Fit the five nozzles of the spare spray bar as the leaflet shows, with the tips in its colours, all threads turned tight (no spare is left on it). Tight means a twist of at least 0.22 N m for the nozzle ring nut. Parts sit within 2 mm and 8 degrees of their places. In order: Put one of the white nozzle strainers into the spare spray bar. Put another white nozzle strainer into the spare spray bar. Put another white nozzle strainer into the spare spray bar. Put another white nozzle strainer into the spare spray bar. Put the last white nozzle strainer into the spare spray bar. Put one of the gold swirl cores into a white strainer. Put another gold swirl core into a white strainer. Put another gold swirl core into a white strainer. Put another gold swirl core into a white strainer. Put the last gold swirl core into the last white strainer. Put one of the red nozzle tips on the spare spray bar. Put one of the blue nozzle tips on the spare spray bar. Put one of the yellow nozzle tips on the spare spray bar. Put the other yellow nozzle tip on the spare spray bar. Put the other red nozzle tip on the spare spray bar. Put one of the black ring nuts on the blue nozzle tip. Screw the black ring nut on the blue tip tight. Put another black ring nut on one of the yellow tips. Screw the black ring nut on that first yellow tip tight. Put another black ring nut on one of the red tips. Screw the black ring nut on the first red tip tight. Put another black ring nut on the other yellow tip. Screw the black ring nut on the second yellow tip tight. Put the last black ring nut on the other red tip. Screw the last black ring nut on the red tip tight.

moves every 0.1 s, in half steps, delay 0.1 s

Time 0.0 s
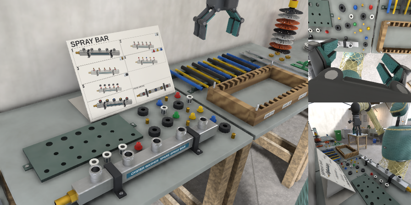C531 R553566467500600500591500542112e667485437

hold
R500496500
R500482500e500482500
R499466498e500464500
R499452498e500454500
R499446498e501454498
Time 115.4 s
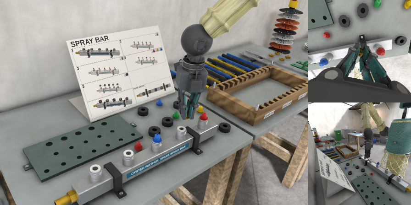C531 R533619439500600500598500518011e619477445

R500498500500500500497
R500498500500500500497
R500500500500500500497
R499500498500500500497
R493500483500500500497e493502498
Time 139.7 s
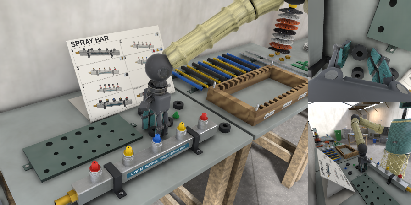C531 R510646451500600500436500576054e609527477

hold
hold
R502498499
R501484498500496500500
R500466494500486500500
R505446482500454500500e521484502
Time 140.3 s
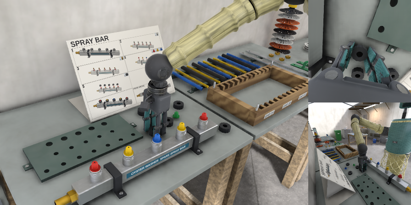C531 R510644451500600500434500575039e610525476

R510436468500422500500e529486506
R510436462500406500500e527490507
R511442459500402500500e523494506
R511450459500402500500e518498505
R511454457498400501500e514500504
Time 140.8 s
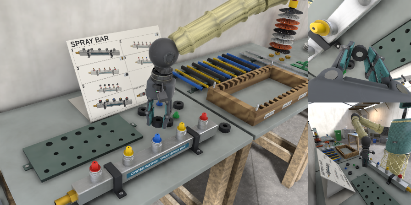C531 R513627441500600501400500498039e617522478

R513458457498402499500e512502505
R514458454499402498500e509502504
R515460448500400500500e507502502
R515464444500400500500e502502501
R518474439500410500500e498502501
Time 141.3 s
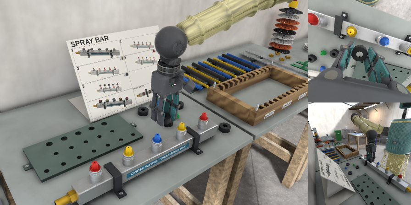C531 R516617429500600500435500424039e620522479

R519486441498424499500e494504500
R512500455498454499500e492506500
R508508471500480500500
R504508486500494500500
hold
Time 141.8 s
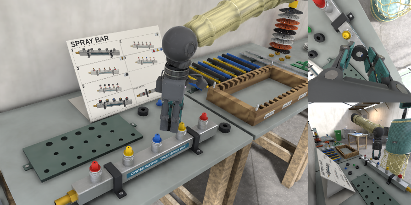C531 R520615417500600500477500403039e618523478

hold
hold
hold
hold
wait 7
R483502492
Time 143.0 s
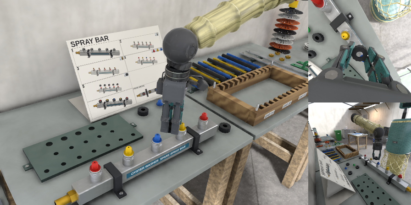C531 R520615417500600500477500403039e618523478

R465502485
R460504482
R464506483
R476506490e476510494
R486508496
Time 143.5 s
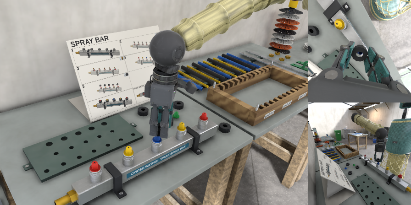C531 R511617414500600500477500403039e609524475

R493512498
R497516497
R501518498
R502522499500502500500
R500522500500518500500
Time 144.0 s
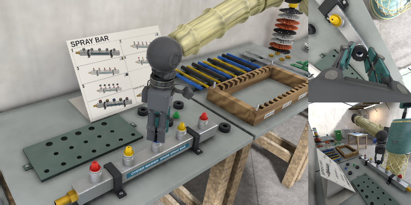C531 R511621414500600500477500403039e607526475

R500520500500536500500e493502498
R499514498500540500500e495500497
R500512500500538500500e497498497
R502508499500542500500e496492495
R502506499500548500500e496488493
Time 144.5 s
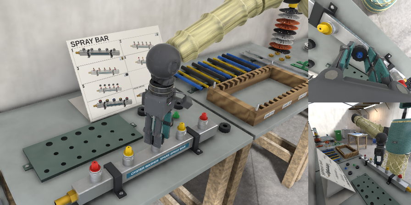C531 R510625414500600500444500417039e605525474

R502506499500570500500
R502506499500592500500e496476487
R502506499500602500500
R504506499500604500500e495472483
R504506499500604500500
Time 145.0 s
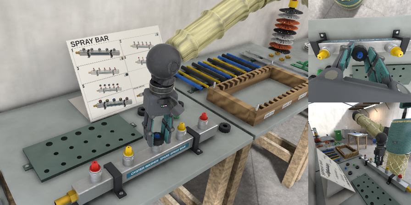C531 R510625414500600500401500484039e604517470

R504506499500608500500e494466477
R504506499499610498500
R504506499499608498500e489462470
R504506499501608498500e489460468
R506506498501610498500
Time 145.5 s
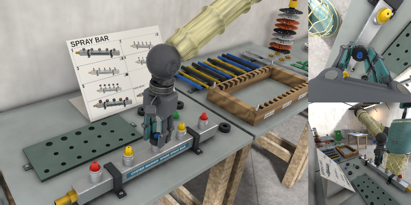C531 R510625414499600500443500582039e602507462

R506506498499610498500e487454460
R506506498499610498500e486456456
R506506498499614498500e482452449
R505504496499616498500e480450443
R505504496499618498500
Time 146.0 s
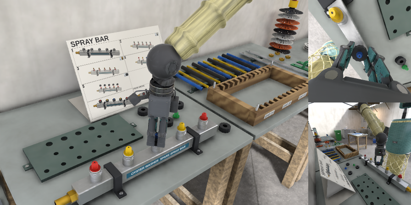C531 R510625414499600500533500594039e598493449

R505502496499620498500e478450429
R505500496499620498500
R505498495499620498500e477452419
R505498495499620498500
R505496495499620498500e475460411
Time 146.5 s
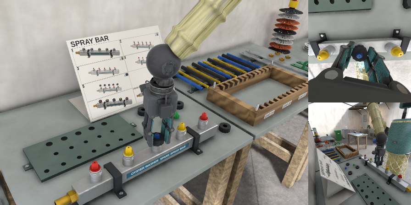C531 R510625414499600500599501511039e592480428

R505494495499620498500
R503494495499620498500e475468410
R503494495499618498500
R503492495499584498500e482484436
R503492495499538498500e495492474
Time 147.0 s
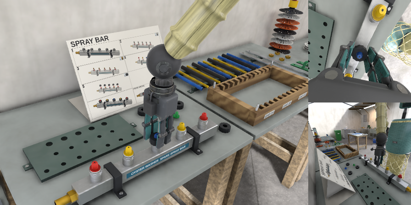C531 R510625414500600500562500421039e585473406

hold
hold
R503492495499500498514
hold
hold
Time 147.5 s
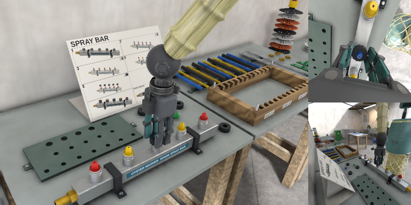C531 R511624413500600500558500419053e585473405

hold
R498502501500498500500
R499504502500464500500
R501506504500418500500e518518570
R502506506498392501500
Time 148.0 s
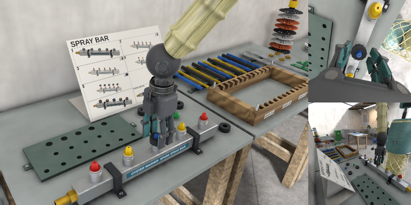C531 R510625414500600500579500439054e586474411

R501504504498384501500
R499500498500384500500e529534589
R499498496500386500500
R500500500498386501500
R501502502498384501500e525546582
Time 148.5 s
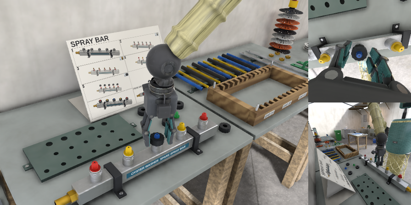C531 R511625414500600500591500542054e594484435

R502500499500384500500e525552580
R499500498500386500500
R499500498500386500500e518552565
R499500498498386501500
R502500499498386501500e518554555
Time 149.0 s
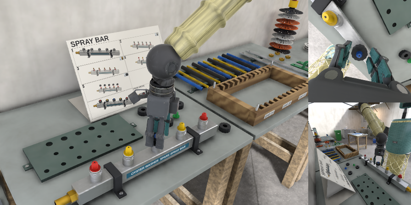C531 R511625414500600500505500600054e600498454

R500500500500388500500
R499500498500388500500e512548542
R499500498500390500500
R499502498500392500500e510546535
R499500498498394501500
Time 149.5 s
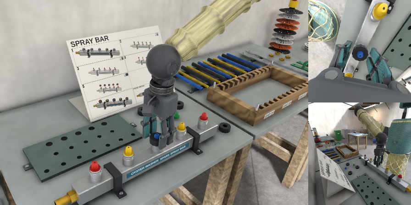C531 R511625414500600500416500555054e603510465

R499500498498394501500e508542529
R500500500500394500500
R501502498500394500500e507538525
R499500498500396500500
R502500499500396500500e506536521
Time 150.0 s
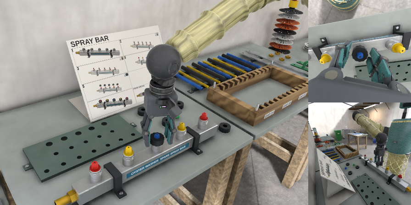C531 R511625414500600500409500459054e605521472

R500500500498396501500
R499500498498396501474e507532517
R500500500500426500500
R500500500500470500500
hold
